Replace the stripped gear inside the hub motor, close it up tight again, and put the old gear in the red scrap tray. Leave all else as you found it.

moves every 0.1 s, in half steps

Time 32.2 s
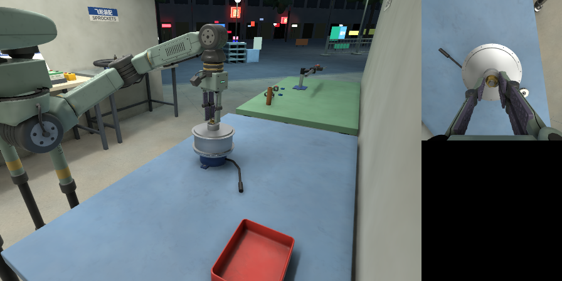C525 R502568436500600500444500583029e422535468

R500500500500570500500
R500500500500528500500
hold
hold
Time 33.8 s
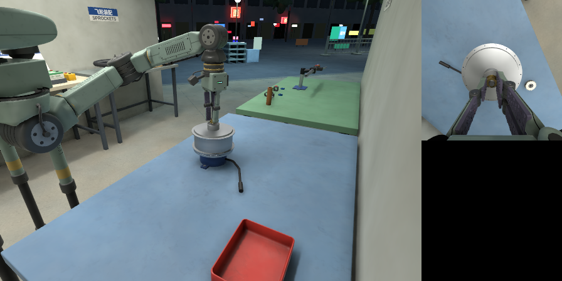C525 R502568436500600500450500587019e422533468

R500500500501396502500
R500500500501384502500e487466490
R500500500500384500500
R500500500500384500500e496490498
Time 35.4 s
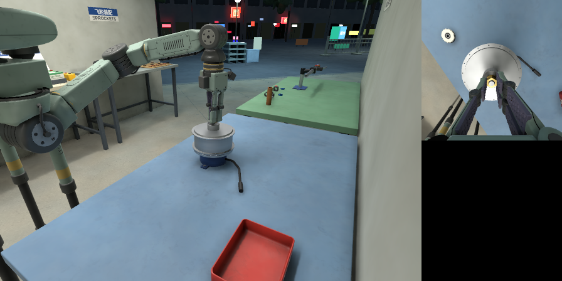C525 R502567435500600500564500424019e419526466

R500500500500382500500
R500500500498384501500e503504500
R500500500500382500500e503502500
R500500500501382502500e502500499
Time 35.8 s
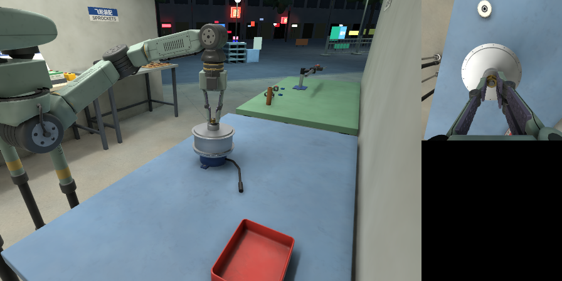C525 R502567435500600500600500496019e419527466

R498500501500382500500e503502500
R498500501500380500500
R498500501498390501500e503496497
R500500500498428501500
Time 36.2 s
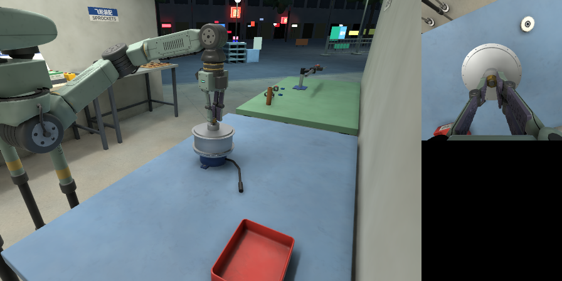C525 R502567436500600500573500568019e419526466

hold
R500500500501494502500
hold
R498500501500500500500
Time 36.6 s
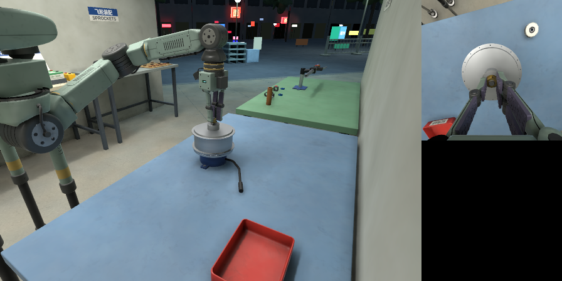C525 R502567436500600500569500572019e419526466

hold
hold
R500500500500500500510
hold
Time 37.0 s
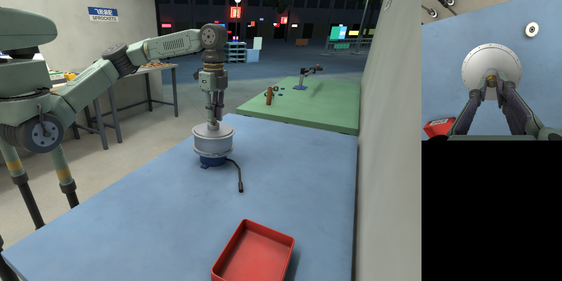C525 R502567436500600500569500572020e419526466

hold
hold
R500500500500506500500
R500500500500526500500
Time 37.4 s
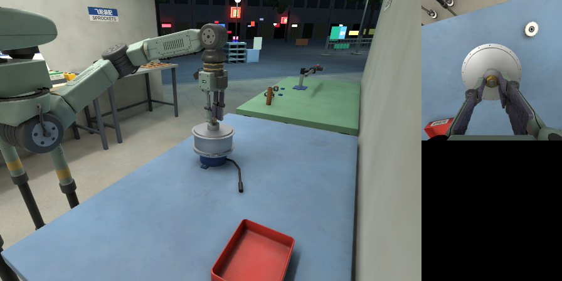C525 R502567436500600500571500570029e419526466

R500500500500552500500
R500500500500582500500
R500500500500604500500
R500500500500614500500
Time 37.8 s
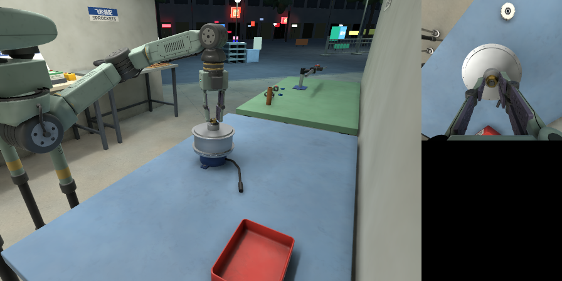C525 R502567436500600500599500516029e420530467

R500500500500616500500e514532507
R500500500500618500500
R500500500500618500500e504502499
R500500500500616500500
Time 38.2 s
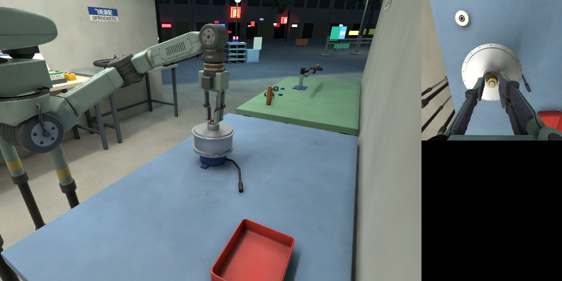C525 R502567436500600500578500438029e422534468

R500498500500616500500e500502500
R500502500500618500500e497496500
R500502500499616498500
R500500500499618498500e501506502
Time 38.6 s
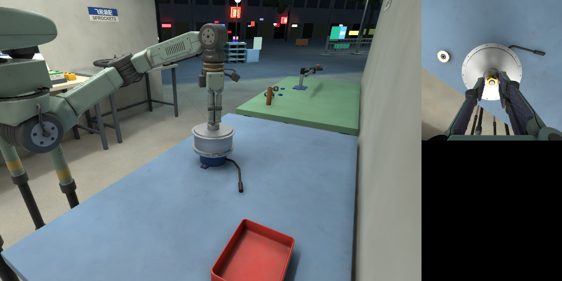C525 R502567436500600500506500400029e422534468

R500500500500618500500e499496498
R502498499500618500500
R500498500500616500500e499496498
R500502500500616500500e497494500
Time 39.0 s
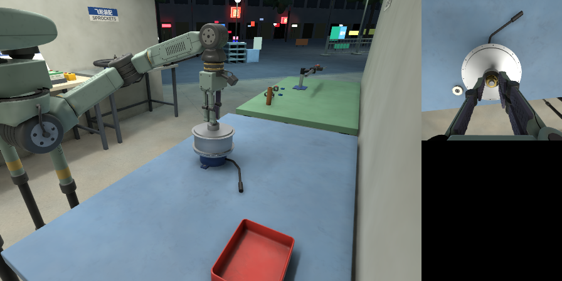C525 R502567436500600500430500428029e422534468

R500500500500618500500
R500500500500618500500e498502501
R500502500499618498500e500498500
R500500500500616500500
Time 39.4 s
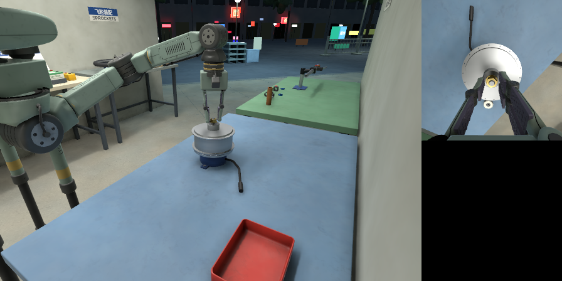C525 R502567436500600500400500503029e422534468

R500500500500616500500e500500500
R500500500500618500500e499494498
R498498501500620500500
R500500500500618500500e500502500
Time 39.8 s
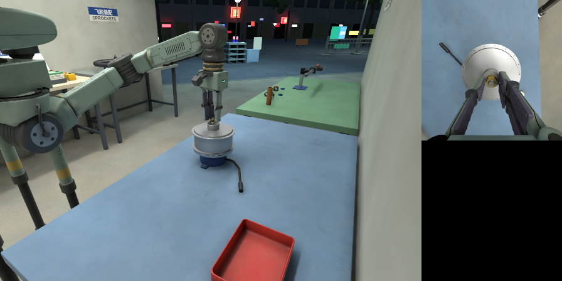C525 R502567436500600500435500576029e422534468

R502502499498610501500e499494498
R500500500500572500500
R500500500500528500500
hold
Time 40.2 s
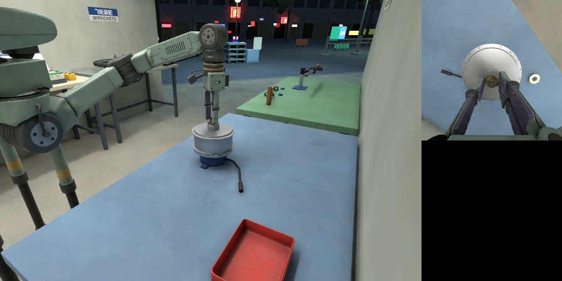C525 R502567436500600500473500596029e422534468

R500500500
R500500500500500500472
hold
R500500500
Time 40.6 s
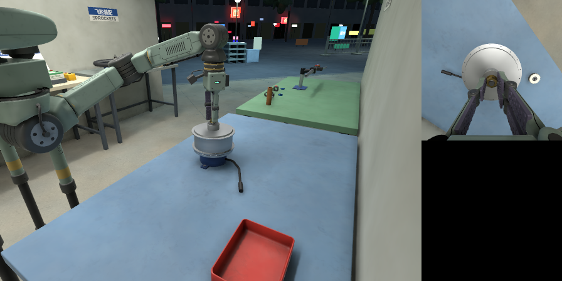C525 R502567436500600500473500596019e422534468

hold
hold
hold
hold
